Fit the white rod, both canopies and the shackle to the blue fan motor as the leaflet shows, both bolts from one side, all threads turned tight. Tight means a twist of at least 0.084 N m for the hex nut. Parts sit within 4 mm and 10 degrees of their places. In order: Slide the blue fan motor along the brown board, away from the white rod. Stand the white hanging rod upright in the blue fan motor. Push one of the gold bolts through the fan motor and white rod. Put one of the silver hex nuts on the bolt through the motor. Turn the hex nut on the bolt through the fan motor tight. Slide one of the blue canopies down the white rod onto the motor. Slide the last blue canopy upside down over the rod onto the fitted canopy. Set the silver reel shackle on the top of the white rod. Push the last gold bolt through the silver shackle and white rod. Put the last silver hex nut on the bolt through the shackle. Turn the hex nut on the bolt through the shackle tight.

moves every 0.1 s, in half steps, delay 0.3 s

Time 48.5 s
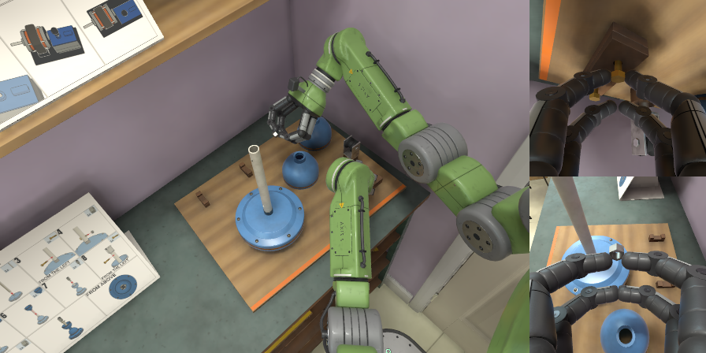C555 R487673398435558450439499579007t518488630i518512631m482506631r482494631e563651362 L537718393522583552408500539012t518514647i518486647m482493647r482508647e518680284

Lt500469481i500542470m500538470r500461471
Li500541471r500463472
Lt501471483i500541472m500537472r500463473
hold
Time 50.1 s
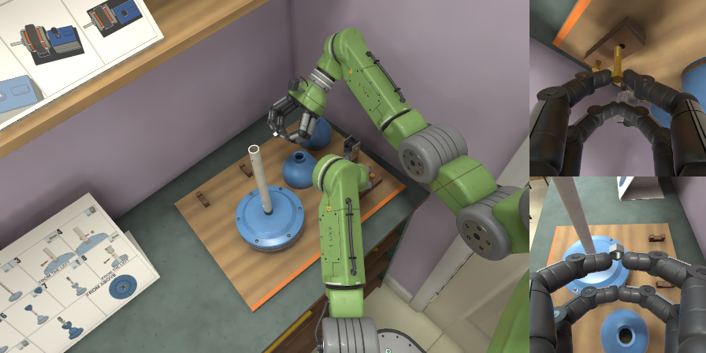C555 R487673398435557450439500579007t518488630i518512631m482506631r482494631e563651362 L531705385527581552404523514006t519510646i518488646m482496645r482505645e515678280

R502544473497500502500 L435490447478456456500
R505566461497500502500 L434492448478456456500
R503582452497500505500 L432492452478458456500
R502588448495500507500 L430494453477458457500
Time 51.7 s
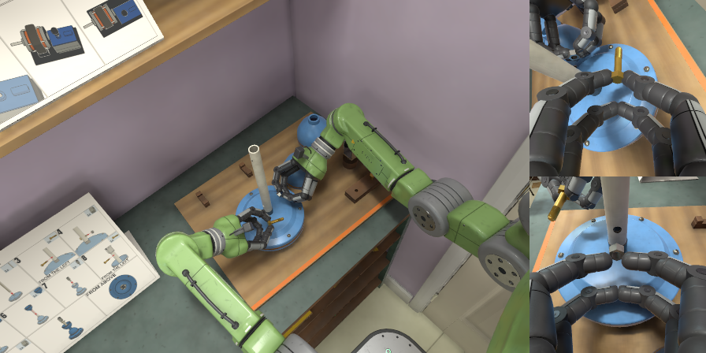C555 R485709378432551447439500579007t518488630i518512631m482506631r482494631e569675345 L471703353559562552535538414006t518510646i518488646m482496645r482505645e492668268

L480512520480482478500i501541471
L511504524491490492500i501541471
L520500515i501541471
Li501541471
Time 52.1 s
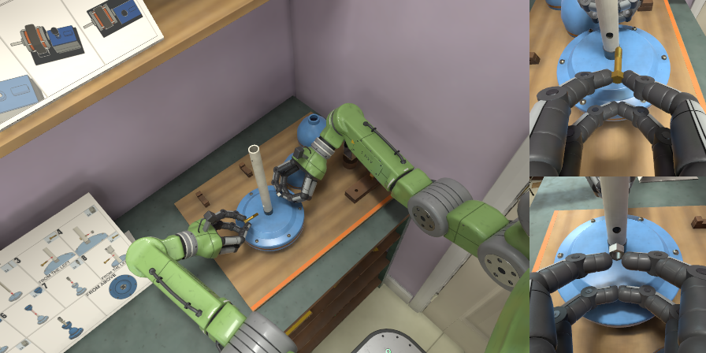C555 R485709378432551447439500579007t518488630i518512631m482506631r482494631e569675345 L458707356566555551560503420006t518510646i518488646m482496645r482505645e478661275

Li501541471
Li501541471
Li501542471
Li501542471
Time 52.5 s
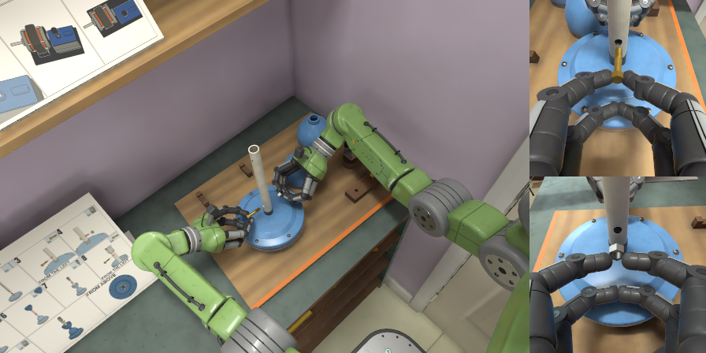C555 R485709377432550447439500579007t518488630i518512631m482506631r482494631e569675345 L461707359565555551562500421006t518510646i518488646m482496645r482505645e478661277

R500498497 Li501541471
R500498497 Li501541471
Li501542471
Li501542471
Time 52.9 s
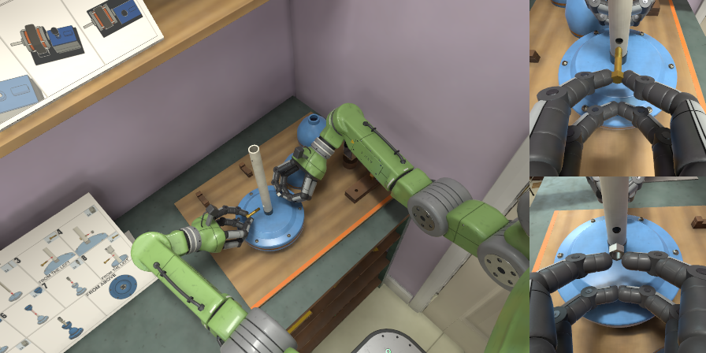C555 R485709378432551447439501579007t518488630i518512631m482506631r482494631e569675345 L460707359565555552562500421006t518510646i518488646m482496645r482505645e478661277

Li501542471
Li501541471
L504500499i501542471
L507500502500498497500i501542471
L511500504i501542471
L511500504500498497500
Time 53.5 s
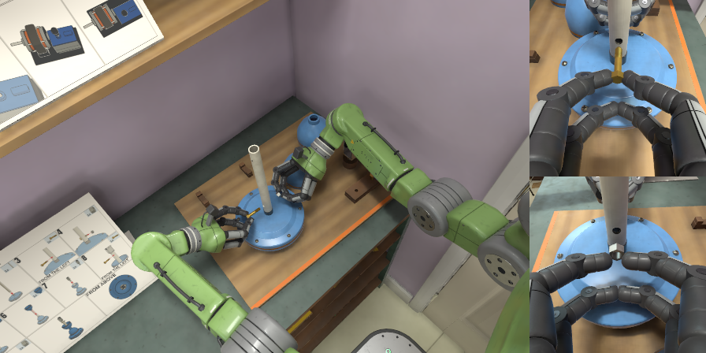C555 R485709377432551447439500579007t518488630i518512631m482506631r482494631e569675345 L460707359565555552562500421006t518510646i518488646m482496645r482505645e478661277

L509500505
L509500505
L508498504
L510498503
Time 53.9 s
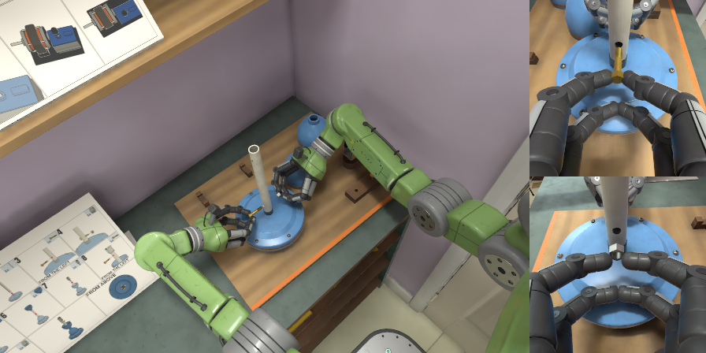C555 R485709377432551447439500579007t518488630i518512631m482506631r482494631e569675345 L462707360566554552563499422006t518510646i518488646m482496645r482505645e479662277

L507498502
hold
L502498499
hold
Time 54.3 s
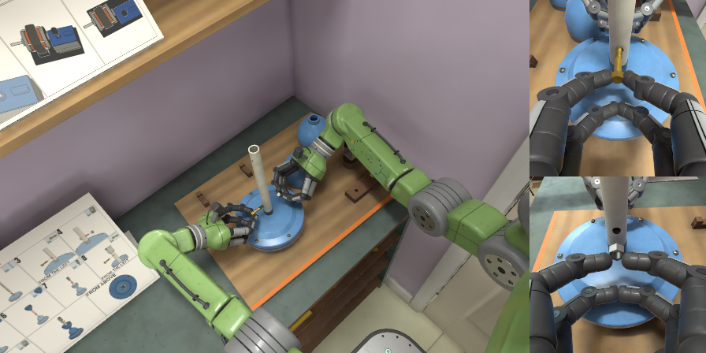C555 R485709377432551447439500579007t518488630i518512631m482506631r482494631e569675345 L463707361566554552563499422006t518510646i518488646m482496645r482505645e480662277

hold
hold
hold
L503498498
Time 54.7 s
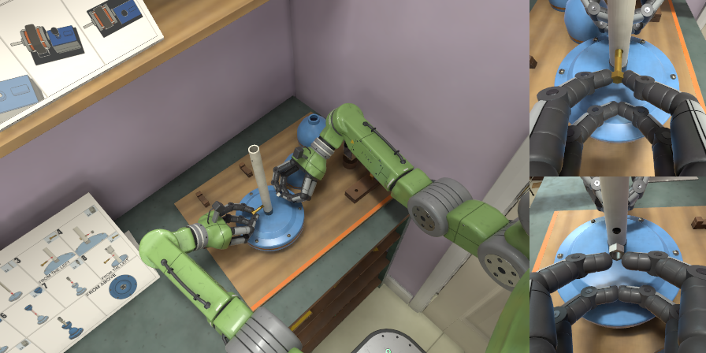C555 R485709377432551447439500579007t518488630i518512631m482506631r482494631e569675345 L464707361566554552563499422006t518510646i518488646m482496645r482505645e480662277

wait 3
L508498504
L513498507
L515498509
L515496509501500502500
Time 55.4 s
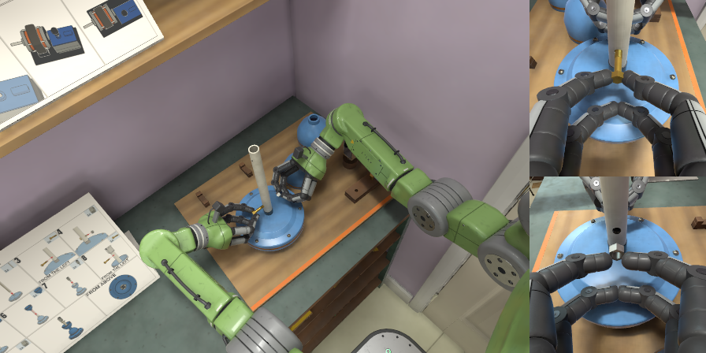C555 R485709377432551447439500579007t518488630i518512631m482506631r482494631e569675345 L464707361566554553563499422006t518510646i518488646m482496645r482505645e480662277

Re497498502 L513498507504502505500e508512501
L512498506505502506500
L512498506505502506500
L511498507505504509500
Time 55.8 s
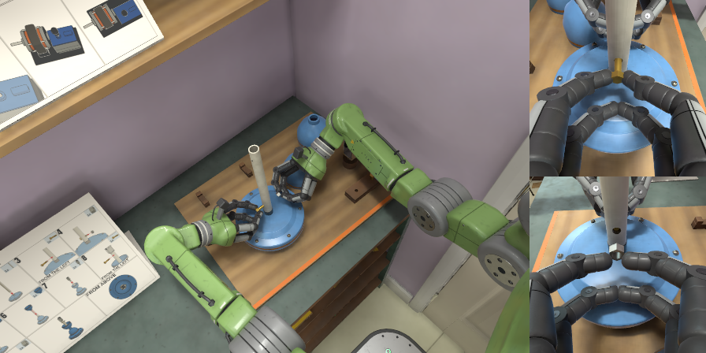C555 R485709377432551447439500579007t518488630i518512631m482506631r482494631e569675345 L467707363566554553563500422006t518510646i518488646m482496645r482505645e482663278

hold
hold
hold
hold
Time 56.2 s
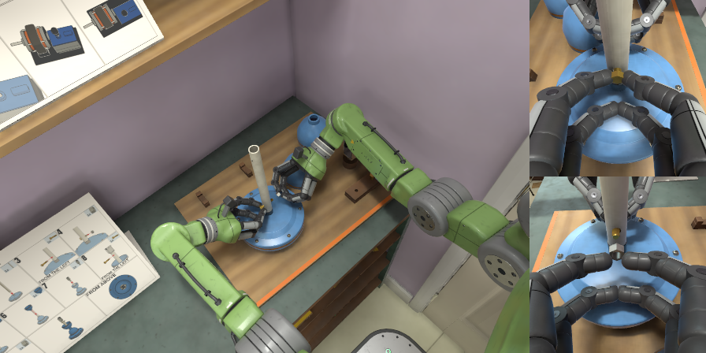C555 R485709377432551447439500579007t518488630i518512631m482506631r482494631e569675345 L469707365564556553561506421006t518510646i518488646m482496645r482505645e484665277

R495500494
R490500487500498503500
R490500487
R491500489
R494498492
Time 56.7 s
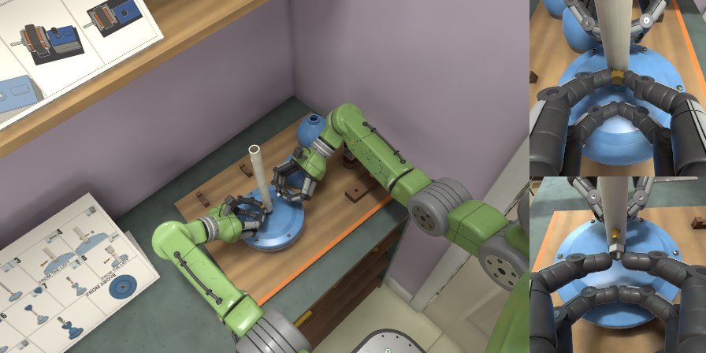C555 R484709377432550447439501579007t518488630i518512631m482506631r482494631e569675345 L469707365563556553561506421006t518510646i518488646m482496645r482505645e484665277

R495498494
R495498494
R495498494
R495500494
